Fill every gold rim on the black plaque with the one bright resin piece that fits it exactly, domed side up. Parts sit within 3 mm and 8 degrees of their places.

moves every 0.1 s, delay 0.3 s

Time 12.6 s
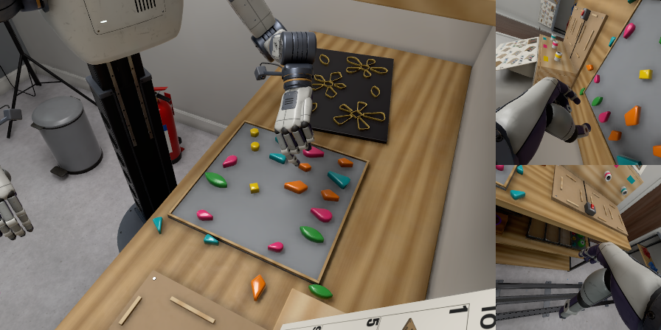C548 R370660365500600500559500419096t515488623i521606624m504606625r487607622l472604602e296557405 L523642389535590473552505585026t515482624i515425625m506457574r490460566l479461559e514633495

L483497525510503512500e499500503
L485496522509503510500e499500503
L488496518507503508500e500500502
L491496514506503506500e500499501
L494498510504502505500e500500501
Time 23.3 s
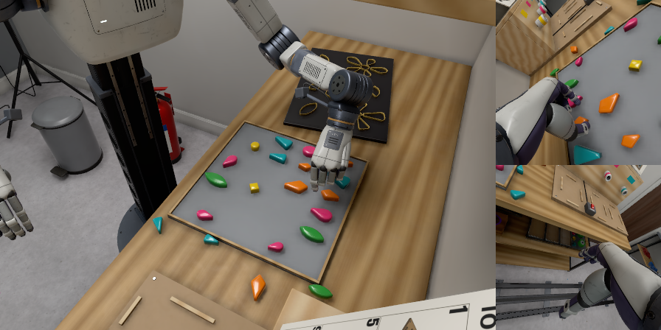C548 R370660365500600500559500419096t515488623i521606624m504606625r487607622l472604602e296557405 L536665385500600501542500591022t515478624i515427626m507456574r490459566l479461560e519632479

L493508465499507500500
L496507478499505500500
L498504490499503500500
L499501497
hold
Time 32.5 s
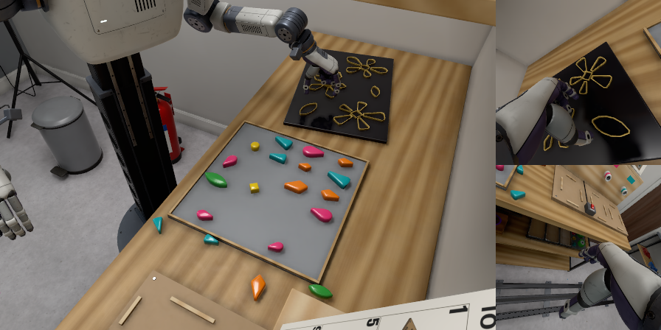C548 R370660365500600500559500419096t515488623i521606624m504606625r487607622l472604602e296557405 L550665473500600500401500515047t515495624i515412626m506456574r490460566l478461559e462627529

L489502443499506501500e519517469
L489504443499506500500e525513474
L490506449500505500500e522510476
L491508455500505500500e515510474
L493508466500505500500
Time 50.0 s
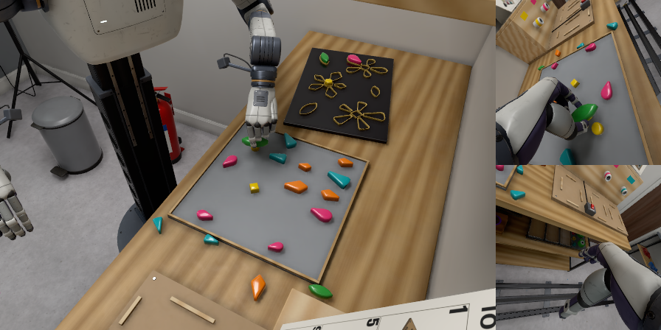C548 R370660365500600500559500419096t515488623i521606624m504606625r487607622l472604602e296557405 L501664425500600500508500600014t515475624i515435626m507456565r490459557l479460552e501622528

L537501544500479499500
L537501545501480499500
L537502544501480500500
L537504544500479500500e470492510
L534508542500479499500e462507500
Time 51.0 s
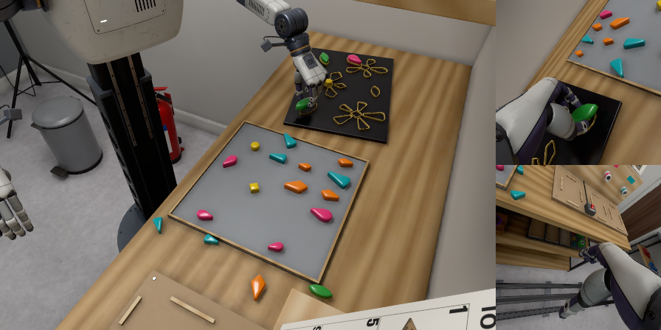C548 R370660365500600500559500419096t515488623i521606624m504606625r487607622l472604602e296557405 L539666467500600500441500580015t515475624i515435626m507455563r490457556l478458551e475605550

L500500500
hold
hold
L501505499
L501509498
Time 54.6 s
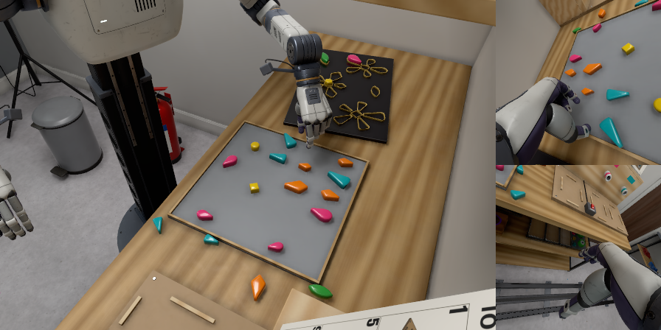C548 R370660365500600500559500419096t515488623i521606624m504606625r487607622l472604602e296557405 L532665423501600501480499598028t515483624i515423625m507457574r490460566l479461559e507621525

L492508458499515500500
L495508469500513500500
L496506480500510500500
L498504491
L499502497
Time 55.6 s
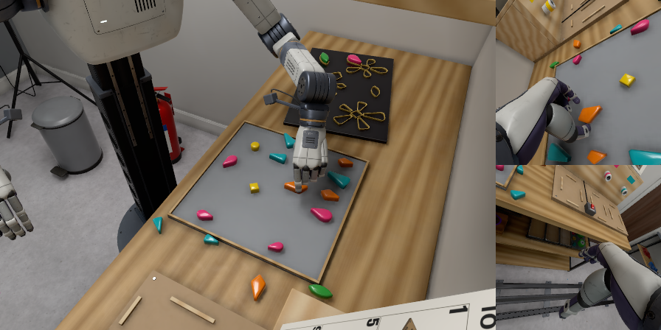C548 R370660365500600500559500419096t515488623i521606624m504606625r487607622l472604602e296557405 L526669392500600500517500599028t515483624i515423625m507457574r490460566l479461559e518630495

L500514500
L500511500i500504500
L500507500t500496500i500504500
Lt500496500i500504500
L500501500t500496500i500504500
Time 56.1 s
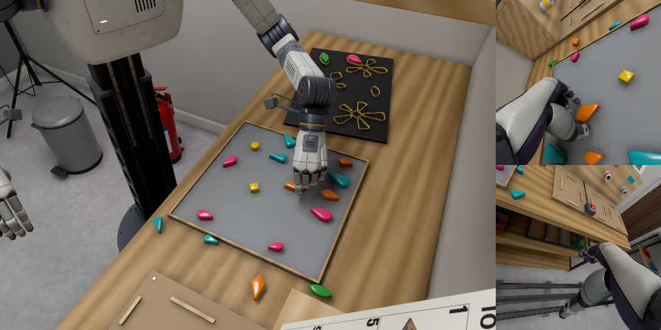C548 R370660365500600500559500419096t515488623i521606624m504606625r487607622l472604602e296557405 L526673392500600500517500599023t515479624i515426625m507457574r490460566l479461559e518630495

L500499500t500499500i500504500
L500494500t500497499i500503499
L501487501t501493498i501507499m500500497r500500498l500500498
L503481507500497500500t501491498r500500497
L505478514500493500500t501491498i501508499m500500497l500500497
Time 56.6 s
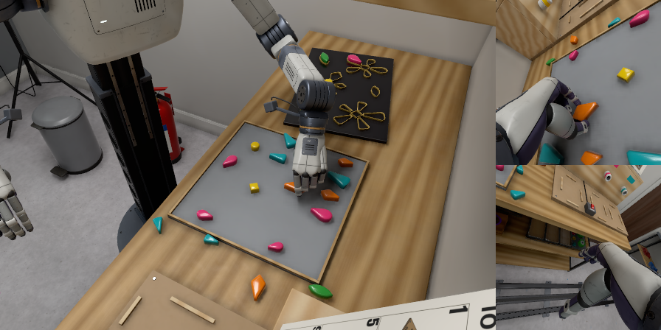C548 R370660365500600500559500419096t515488623i521606624m504606625r487607622l472604602e296557405 L526675392500600500517500599017t515475625i515429625m507457574r490460566l479461559e517630495

L509481527500490500500m500500497r500500497
L513486540500488500500i501509498m500500497r500500497l501500498e494488539
L516493548500487501500m500500497l501499498
L518496552500487501500m500500497r500500497l501499498
L519498553500488500500
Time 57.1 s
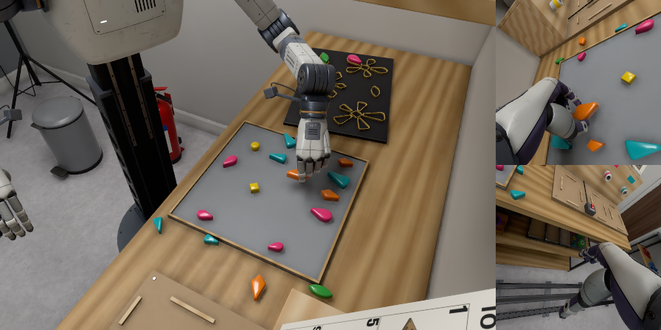C548 R370660365500600500559500419096t515488623i521606624m504606625r487607622l472604602e296557405 L529666398501600500508500600016t515474624i515430625m507457570r490460563l479460556e518628502

L518500553500488500500m500500497r500499497l500500498e481477545
L517501553501487500500
L518500553501487500500m500500497r500499498l500500498
L518500552501488500500
L518500553500488500500
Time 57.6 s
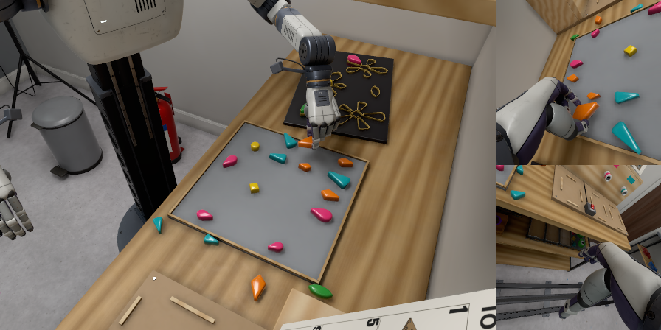C548 R370660365500600500559500419096t515488623i521606624m504606625r487607622l472604602e296557405 L538664424500600499486501599016t515474624i515430625m507457566r490460559l479460554e512617526

L518501554500487500500m500498499r499499499l500499499
L518501553501487499500
L518500553501488499500e470489516
L519500553501488500500r500499499e467498510
L519500553501487500500e461513499
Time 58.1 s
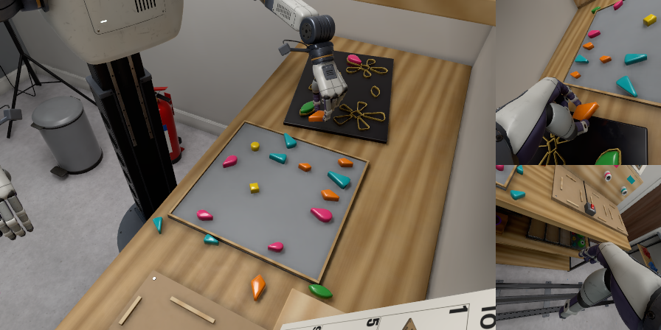C548 R370660365500600500559500419096t515488623i521606624m504606625r487607622l472604602e296557405 L548664451499600499464501593016t515474624i515430625m507456563r490459557l479459552e498606544

L518501553500487500500e464516495
L517501552500487500500e471515493
L518501552501488500500e479512493
L518502553501488500500e486506496
L518504553501488500500
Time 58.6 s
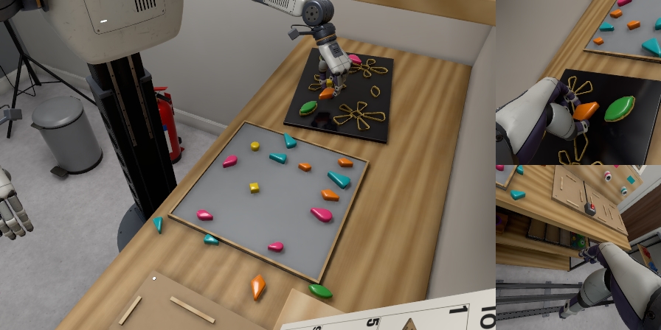C548 R370660365500600500559500419096t515488623i521606624m504606625r487607622l472604602e296557405 L558664478500600500444500583017t515474624i515430625m507455563r490458556l478459551e480607547

L517506549500487500500
L515508543500487500500
L511509532501489500500
L507508521501492500500
L503504510
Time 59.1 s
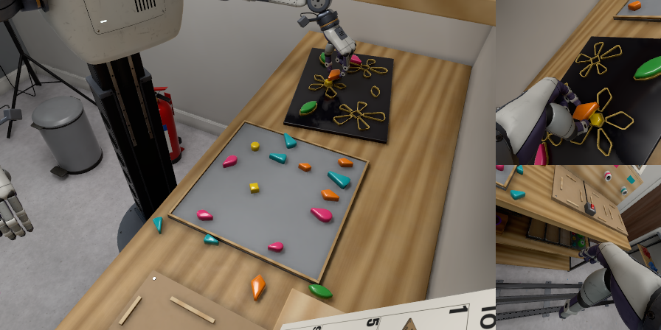C548 R370660365500600500559500419096t515488623i521606624m504606625r487607622l472604602e296557405 L567665505500600500427500568017t515474624i515430625m507455563r490458556l478459551e474610546

L501501503500498500500
hold
hold
hold
L500505501498500500500
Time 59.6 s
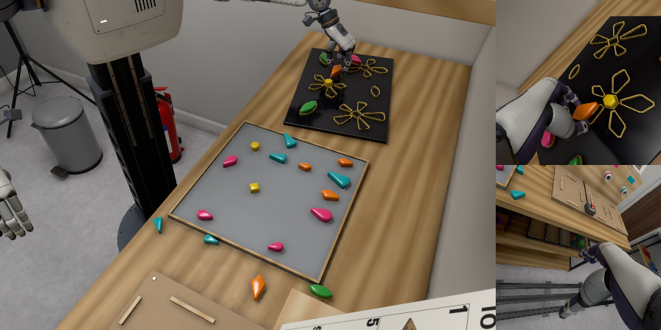C548 R370660365500600500559500419096t515488623i521606624m504606625r487607622l472604602e296557405 L571668515500600500419500559017t515474624i515430625m507455563r490458556l478459551e473611546

L500510501496500500500
L500511501
L500508500
L500506500
L500505500
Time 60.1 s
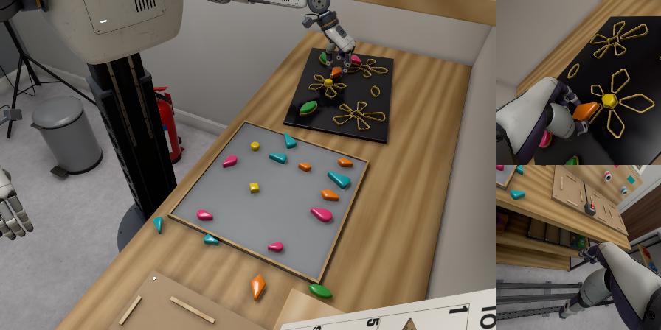C548 R370660365500600500559500419096t515488623i521606624m504606625r487607622l472604602e296557405 L571671515499600496419502559017t515474624i515430625m507455563r490458556l478459551e473612545

L500504501
L501503501t500494499i501506499
Lt500498500i500502500
Lt500501500i500499500
Lt500503500i500497500
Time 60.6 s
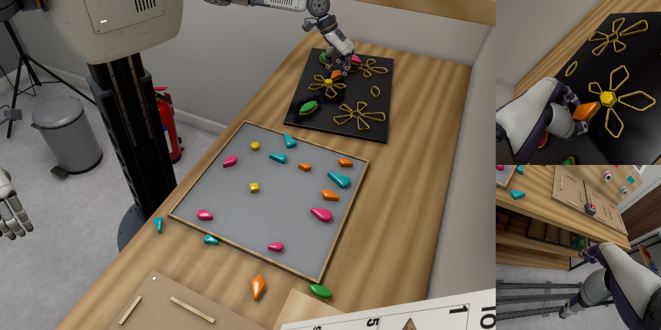C548 R370660365500600500559500419096t515488623i521606624m504606625r487607622l472604602e296557405 L571673515500600496419502559017t515474624i515430625m507455563r490458556l478459551e473613544

Lt500504500i500496500
hold
hold
Lt500502500m500501503r500501502l500501501
L500499500m500501506r500503503l501503503
L500495500r500502506l500502505
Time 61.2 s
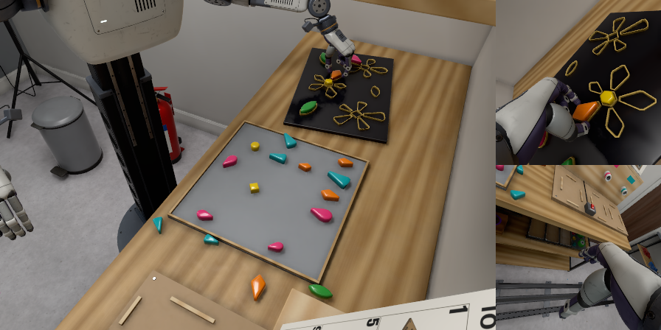C548 R370660365500600500559500419096t515488623i521606624m504606625r487607622l472604602e296557405 L571674515499600496419502559023t515479624i515426625m507455563r490458556l478459551e474613544

L499490499t500501500m499500506l500501503
L498485493501499500500m499500505r500500503l500500502
L497482485t500506500i500494500m500501505r500500502l500499503
L495484471501499500500t500511500i500489500m500500502r500500502
L492489458500499500500m500500502r500500502
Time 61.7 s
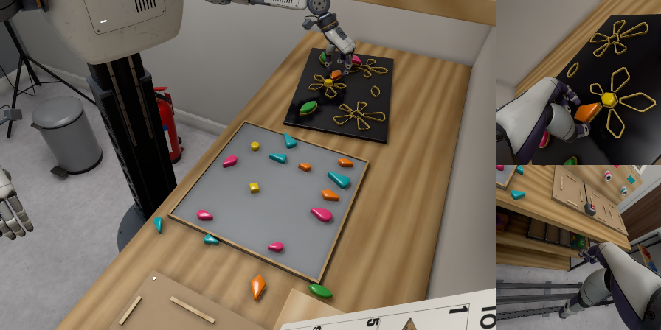C548 R370660365500600500559500419096t515488623i521606624m504606625r487607622l472604602e296557405 L571671515500600496419502559024t515480624i515426625m506456570r490460562l478461555e473612544

L490494448500498500500m500500501r500500502l500500502
L489497445r500500502
L489498443501499500500
L489499443501499500500l501501501
L489500443501498500500
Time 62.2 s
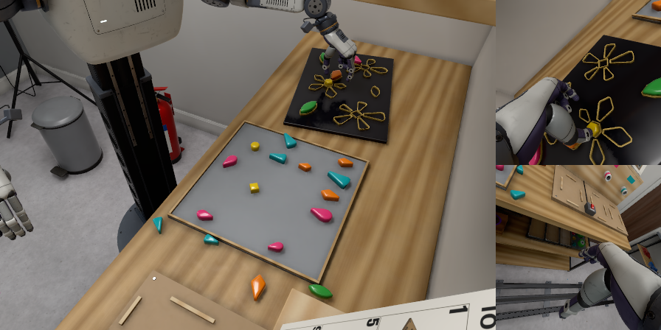C548 R370660365500600500559500419096t515488623i521606624m504606625r487607622l472604602e296557405 L567665496500600498417501556040t515491624i515415625m506456574r490460565l478460559e472614543

L489500442e508527470
L489500442500499500500
L489500442500499500500
L489500443501498500500
L489500443
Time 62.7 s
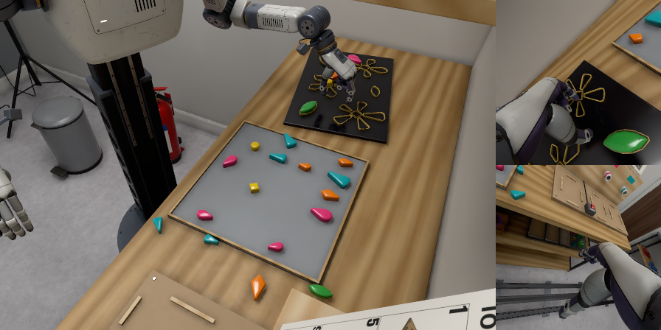C548 R370660365500600500559500419096t515488623i521606624m504606625r487607622l472604602e296557405 L561665467500600499416500554041t515491624i515415625m506456574r490460566l479461560e475625532

L489500443500499500500
L488500442500499500500
L489500443500499500500
L489500443500499500500
L489499443500499500500e512510458
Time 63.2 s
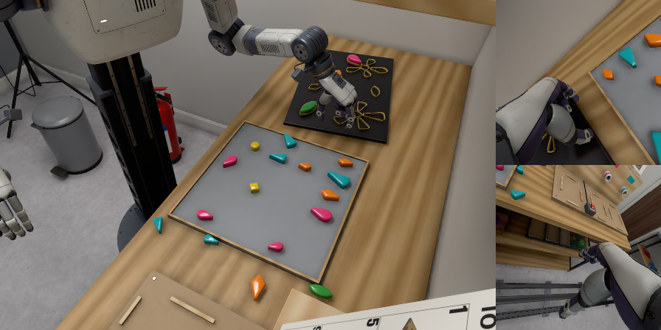C548 R370660365500600500559500419096t515488623i521606624m504606625r487607622l472604602e296557405 L554665437500600500415500552041t515491624i515415625m506456574r490460566l479461560e481637513

L488500443500498500500e517506462
L489500443e522502464
L489500444499499500500e523499464
L489500443499499500500e525496464
L488500443e526493462
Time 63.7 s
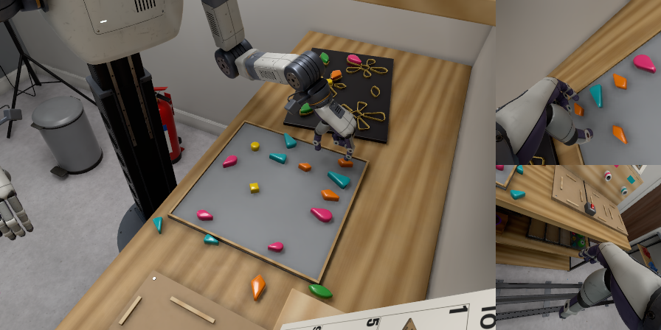C548 R370660365500600500559500419096t515488623i521606624m504606625r487607622l472604602e296557405 L548665408500600501413500549041t515491624i515415625m506456574r490460566l479461560e486643490

L489500443500498500500e524491459
L489500443e525488458
L488500443499499500500e527483458
L489499443499499500500e528479457
L489500444e523476454
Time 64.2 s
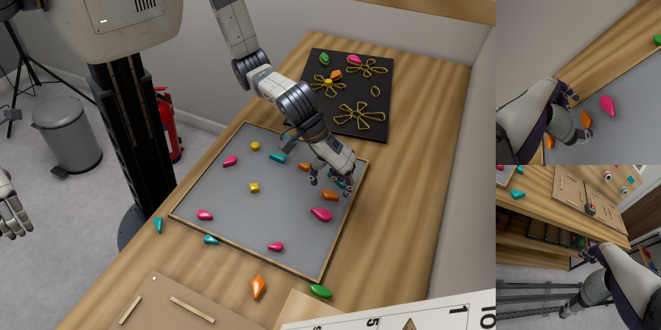C548 R370660365500600500559500419096t515488623i521606624m504606625r487607622l472604602e296557405 L542665379500600501412500547041t515491624i515415625m506456574r490460566l479461560e499641470

L489500444500498500500e509478451
L489501444e495479448
L488503444499499500500
L489506447499499500500
L490509453499498500500e488473455
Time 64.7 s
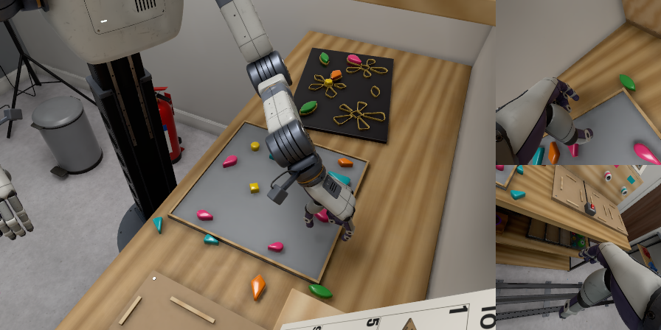C548 R370660365500600500559500419096t515488623i521606624m504606625r487607622l472604602e296557405 L536665350500600501411500545041t515491624i515415625m506456574r490460566l479461560e509631446

L493510466e495475467
L496508478e499480478
L498505490e500490489
hold
hold
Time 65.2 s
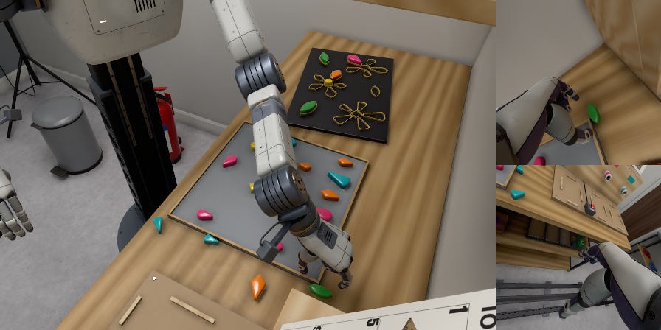C548 R370660365500600500559500419096t515488623i521606624m504606625r487607622l472604602e296557405 L531669327500600500410500543041t515491624i515415625m506456574r490460566l479461560e503618422

hold
hold
L500510500500499500500e501497498
L500518500t500495500i500505500e501496496
L501518500e502496496
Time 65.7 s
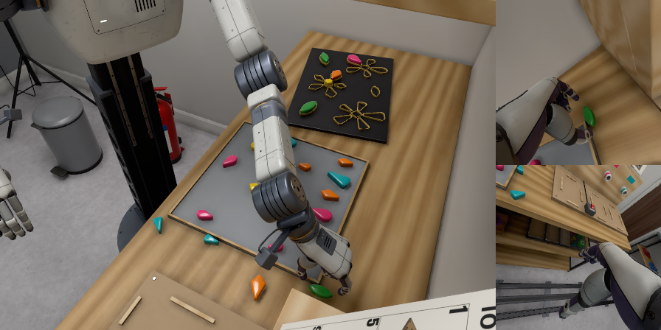C548 R370660365500600500559500419096t515488623i521606624m504606625r487607622l472604602e296557405 L530670325500600500410500543041t515491624i515415625m506456574r490460566l479461560e503615420

L500512499t500495500e501496497
L501506499t500496500i500505500e502496498
L500503500t500497500i500505500e502498499
Lt500497500i500505500e502499500
Lt500501500i500501500
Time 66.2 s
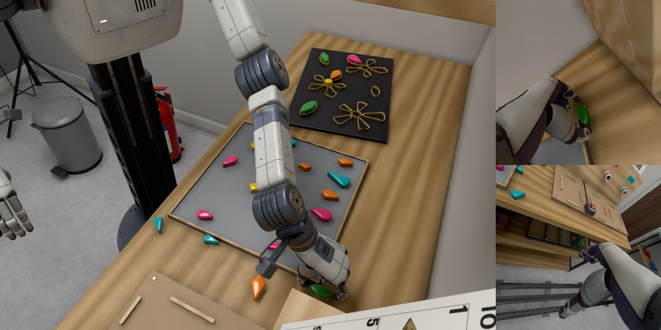C548 R370660365500600500559500419096t515488623i521606624m504606625r487607622l472604602e296557405 L530676325500600500409500542034t515487624i515420625m506456574r490460566l479461560e503614418

Lt500496500i500505500m500500499l500500499
L500500500t501491499i501508499m500500497r500500497l500500497
L500495500l501500497
L500490500t500490499i501510499m500500497r500500497e507498501
L500486500m500500497r500500497l501499497e510496502
L501484501500499500500m500500497e511495502
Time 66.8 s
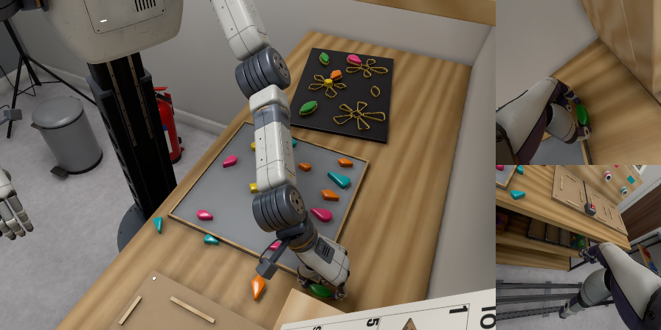C548 R370660365500600500559500419096t515488623i521606624m504606625r487607622l472604602e296557405 L530677325500600500409500542030t515485624i515424626m506456573r490460565l479461559e504613418

L504482506500495500500m500500497r500500497
L509481512500491500500t501490499m500500497r500500497l500500498
L518483524500487501500
L525488535501485501500m500500497r500499498l500500498
L530493544501484500500
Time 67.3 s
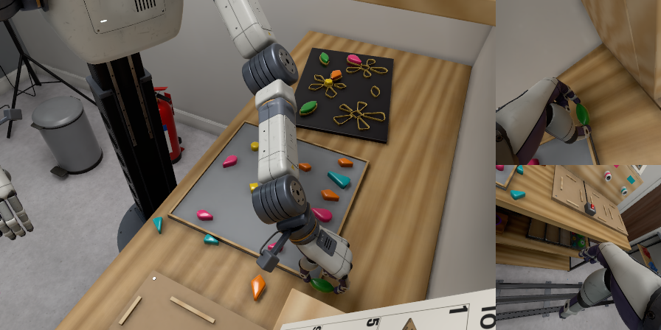C548 R370660365500600500559500419096t515488623i521606624m504606625r487607622l472604602e296557405 L531670326500600500408501540029t515485624i515424626m506456568r490460561l479460555e508612419

L531496546500485500500
L532499549500484500500m500499498r499499499l500499499e521509534
L531500549501484500500e520507533
L530500550501484500500e517507533
L529501550500484500500r500499499l500499499e515507534
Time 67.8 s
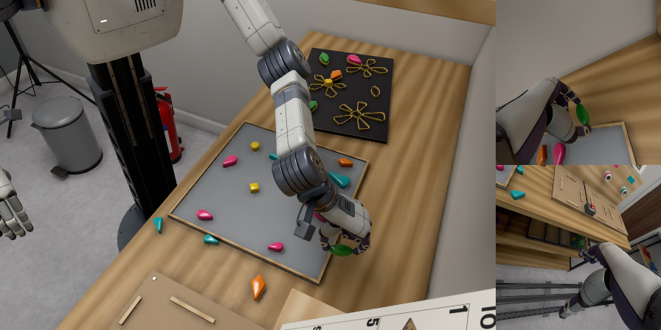C548 R370660365500600500559500419096t515488623i521606624m504606625r487607622l472604602e296557405 L544664343500600500401500515029t515484624i515424626m506456564r491459558l479460553e517616431

L528500551500484500500
L527500551501484500500
L526500552501484500500r500499499
L525500551500484500500
L524500552500484500500e509500534
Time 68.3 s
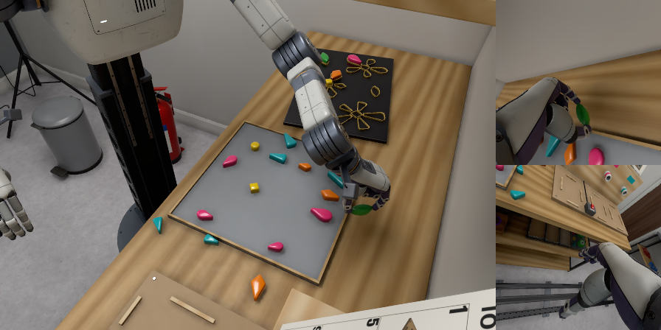C548 R370660365500600500559500419096t515488623i521606624m504606625r487607622l472604602e296557405 L559664369500600499401500487030t515484624i515424626m506455563r490458557l478459551e526620449

L524500553501484500500e509498534
L523500553501484500500e507497534
L521500554500484501500
L520500554500484500500
L519500555500484500500
